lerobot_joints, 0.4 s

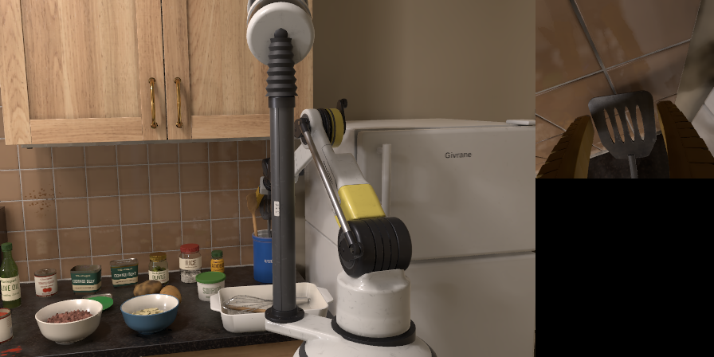R joints -50 52 115 -12 42 -160, 636 667 232, 58 48 -66, 60 -80 -6, 85. Torso joints 230. Camera -989 -427 625, 82 55 -15, 56 -83 -2
{"j1.pos": -50.0, "j2.pos": 51.8, "j3.pos": 114.9, "j4.pos": -11.5, "j5.pos": 42.2, "j6.pos": -160.2, "grip.pos": 77, "t1.pos": 229.8}

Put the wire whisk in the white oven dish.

{"j1.pos": -49.9, "j2.pos": 51.8, "j3.pos": 115.0, "j4.pos": -11.5, "j5.pos": 42.2, "j6.pos": -160.2, "grip.pos": 65, "t1.pos": 229.8}
